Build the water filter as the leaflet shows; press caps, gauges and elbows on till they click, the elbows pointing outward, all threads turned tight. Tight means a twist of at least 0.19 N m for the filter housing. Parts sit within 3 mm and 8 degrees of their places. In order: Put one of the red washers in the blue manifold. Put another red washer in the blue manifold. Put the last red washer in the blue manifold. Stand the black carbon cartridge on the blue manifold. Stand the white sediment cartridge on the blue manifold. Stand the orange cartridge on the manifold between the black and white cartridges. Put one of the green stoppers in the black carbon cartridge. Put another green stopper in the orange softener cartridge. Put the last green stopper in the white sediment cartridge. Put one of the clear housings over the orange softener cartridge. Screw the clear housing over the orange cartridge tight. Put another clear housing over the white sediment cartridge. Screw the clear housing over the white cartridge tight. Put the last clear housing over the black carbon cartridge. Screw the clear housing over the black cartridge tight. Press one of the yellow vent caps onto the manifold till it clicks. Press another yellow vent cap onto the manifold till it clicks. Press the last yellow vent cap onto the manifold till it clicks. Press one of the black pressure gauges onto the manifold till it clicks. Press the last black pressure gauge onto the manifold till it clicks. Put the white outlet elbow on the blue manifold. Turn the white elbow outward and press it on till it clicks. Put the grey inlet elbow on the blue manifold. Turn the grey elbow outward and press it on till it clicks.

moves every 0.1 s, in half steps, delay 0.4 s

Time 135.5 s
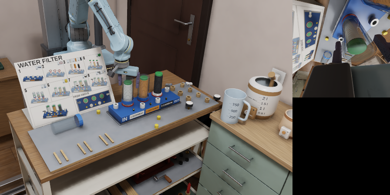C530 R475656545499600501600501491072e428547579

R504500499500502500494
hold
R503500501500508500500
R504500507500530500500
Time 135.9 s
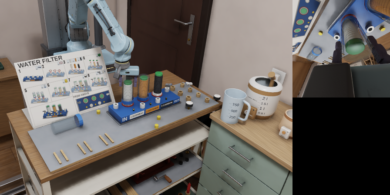C530 R475656544499600501600501505057e427548578

R505502514500558500500
R509502520500588500500
R514502524500606500500
R520502523500614500500
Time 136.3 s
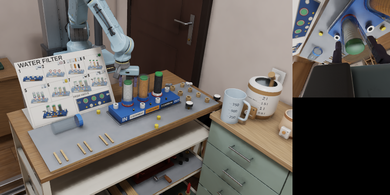C530 R475656544499600501600501496057e428548579

R525502519500614500500
R529502514501612502500
R530502509501610502500
R531502503501612502500
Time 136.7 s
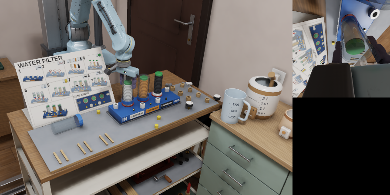C530 R477656549500600501572501431057e435545585

R532502498501612502500
R532502493501612502500
R530502487501614502500
R527502482501610502500
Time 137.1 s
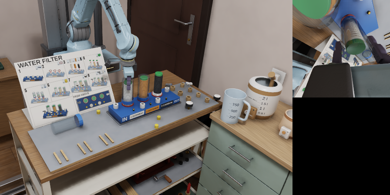C530 R482656551500600501496501400057e444545591

R522502478501610502500
R517502474500612500500
R513502472500612500500
R507502471500614500500
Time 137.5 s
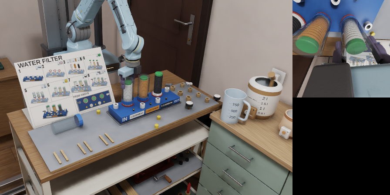C530 R488656549499600501423500436057e454547595

R500502471500612500500
R495502475500610500500
R489502476501612502500e539524515
R484504480501614502500
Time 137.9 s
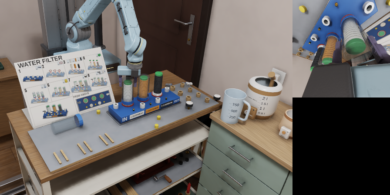C530 R489656543499600501401499515057e462551598

R480502485499614503500
R476504490501614502500
R475504495501616502500
R475504502502616503500
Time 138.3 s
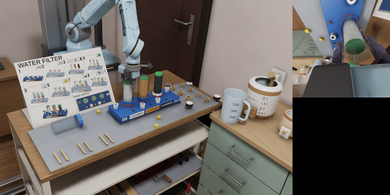C530 R487656538500600501444499583057e469555600

R477504508502614503500
R478504515501614502500
R482504520501616502500
R487504523501614502500
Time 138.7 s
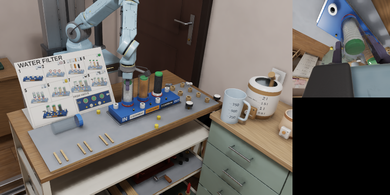C530 R481656537500600500524500597057e475559605

R491506526503614501500
R497506528503614501500
R502506528501608502500
R506506523501586502500
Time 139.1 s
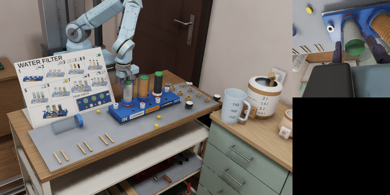C530 R476656540500600500589500546057e483565611

R508506516501562502500e535548527
R507506510501532502500e526538517
R505504504501512502500e512518507
hold
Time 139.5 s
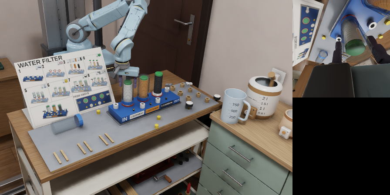C530 R475656546500600500596500473057e492573619

hold
R504502502501500502515
R503500501501496502500
R498500497501476502500
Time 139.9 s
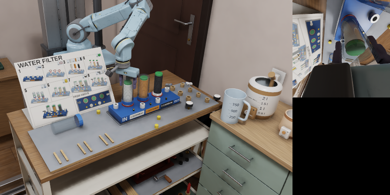C530 R476656547500600501591500460057e494577621

R494500487500450500500
R492498477499420498500
R493498471499400498500
R502498467500392500500
R512498468500390500500
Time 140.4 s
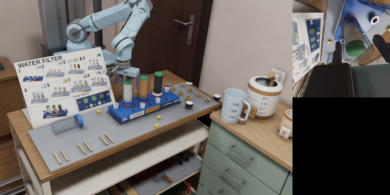C530 R475656546499600501596501472072e492574619

R520498472501390497500
R523498477501390497500
R529498483499390498500
R534500489500388500500
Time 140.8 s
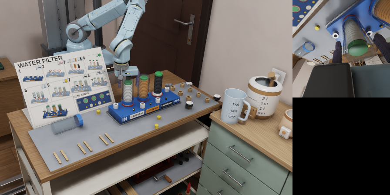C530 R475656540499600501589501545072e484566610

R534500497500390500500
R533498502499392498500
R531498510501392497500
R528500517502392499500
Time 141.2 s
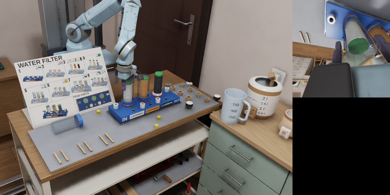C530 R481656535499600501525499597072e476560603

R525500522500390500500
R521498527500390500500
R514500532500392500500
R508500533499392498500
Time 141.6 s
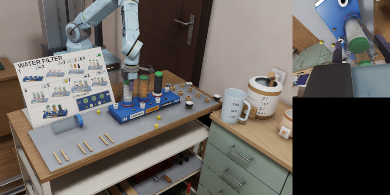C530 R488656537500600501445499583072e470556600

R499500534499390498500
R491500533500390500500
R486500529500392500500
R480500528500390500500
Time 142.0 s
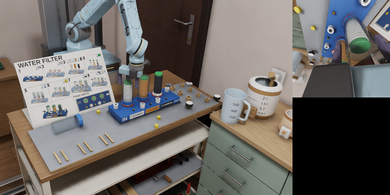C530 R492656543499600501401499515072e463551598

R474498522500392500500
R472500516500392500500
R468500510500390500500
R466500503500390500500
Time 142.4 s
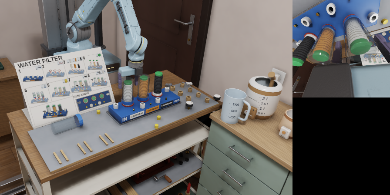C530 R489656550499600501423500436072e454547596

R466500496502390499500
R468500488502390499500
R471500481500390500500e458502473
R475500478500392500500e462506472
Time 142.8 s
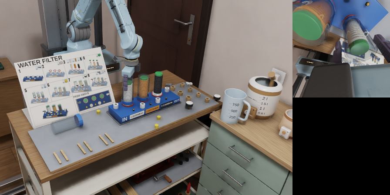C530 R483656553499600501496501400072e444544592

R480500475500394500500
R485500471500398500500
R497500473502412499500
R507500478502432499482
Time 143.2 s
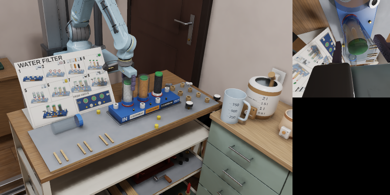C530 R476656550499600501572501431072e434544585

R508500487500462500500
R505500497
hold
R503500501500500500493
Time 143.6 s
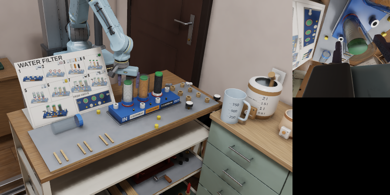C530 R475656544499600501600501494072e428548579

hold
hold
hold
R501500502500504500500
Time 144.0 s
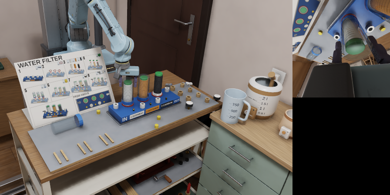C530 R475656543499600501600501505057e428548578

R502500506500524500500
R503500512500550500500
R506500520500578500500
R511500524500600500500
R517500525500608500500
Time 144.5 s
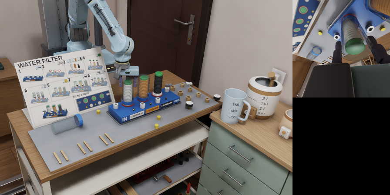C530 R475656544499600501600501503057e428548579

R522500522500610500500
R527502518500612500500
R529502511500612500500
R532502505500612500500
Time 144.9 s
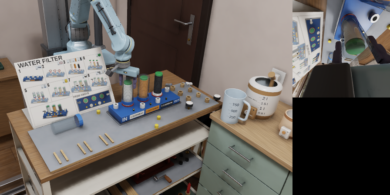C530 R476656548499600501583501444057e434545584

R533500499501612502500
R532502493501610502500
R531502489501610502500
R527502482501610502500e552516520
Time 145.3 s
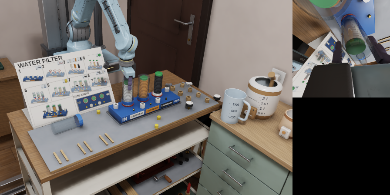C530 R481656551500600501513501401057e444544591

R523502477501610502500
R518502473501610502500
R513502472501610502500
R507502471501610502500
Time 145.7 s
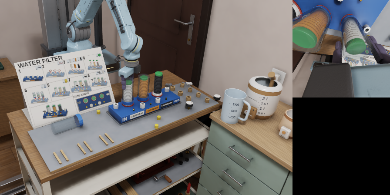C530 R487656550500600501435500424057e454547596

R502502470501612502500
R494502470500612500500
R489502473501612502500
R484502477501610502500
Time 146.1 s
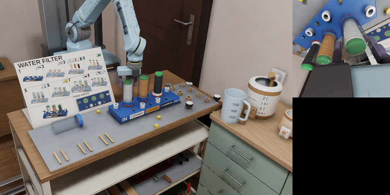C530 R489656545499600501400499498057e463551599

R479502483501612502500
R475502488501614502500
R474504493501610502500
R473504499502612503500e539528522
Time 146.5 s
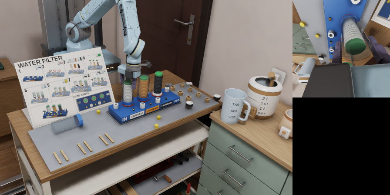C530 R488656539500600501431499572057e469555601

R473504506502612503500e542530527
R475504512502612503500
R478504517504612502500
R481504522504612502500
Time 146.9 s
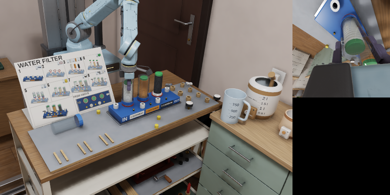C530 R482656537500600500508500600057e476559605

R486504526504610502500
R493504529504614502500
R498504530504610502500
R503506527503590501500
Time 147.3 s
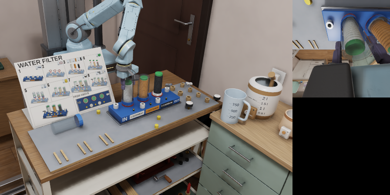C530 R477656539500600500579500561057e484565611

R506506520503570501500
R506504513503538501500
R504504507503514501500
hold
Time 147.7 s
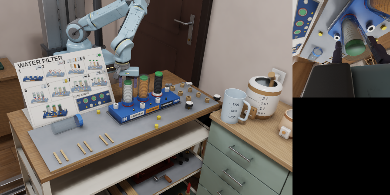C530 R475656545500600500599500483057e493574619

hold
R502502503503498501515
R501500502503496501500
R498500497503474501500
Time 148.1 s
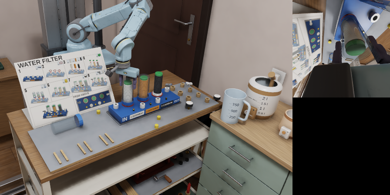C530 R476656546500600500591500459057e494577621

R492500488502448499500
R490500478502420499500
R493498471500398500500
R500498468500390500500
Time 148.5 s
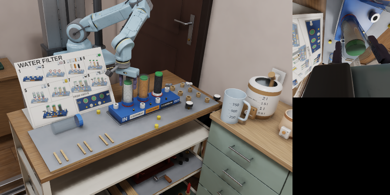C530 R476656547499600500592501462069e494575620

R510498469502390499500
R520500472501390497500
R525498476499390498500
R528498484499392498500
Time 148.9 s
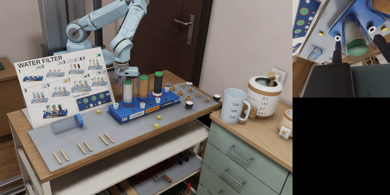C530 R474656542499600501597501525072e486567612

R532498490500390500500
R534500497500390500500
R536500503502390499500
R530500509502392499500
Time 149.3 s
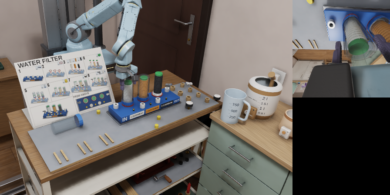C530 R479656536499600501546500589072e477561604

R528498517499390498500
R526498524499390498500
R521500527500390500500
R513500527500392500500
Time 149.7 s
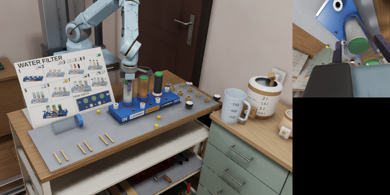C530 R486656536499600501465498594072e471557600

R508498533502390499500
R501500533502392499500
R494500533500390500500
R487500531499390498500
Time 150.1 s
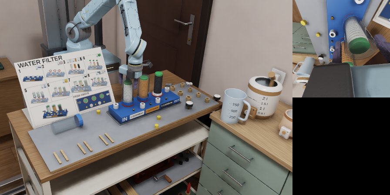C530 R491656541499600501407499536072e465553598

R480500528499390498500
R474500522500390500500
R471500517500390500500
R468500510500390500500
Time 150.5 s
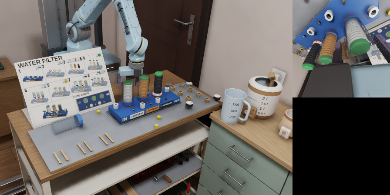C530 R491656548499600501411500455072e456548596

R466500503500392500500
R466500496500390500500
R467498491500390500500e456498477
R470500484500390500500e456502474
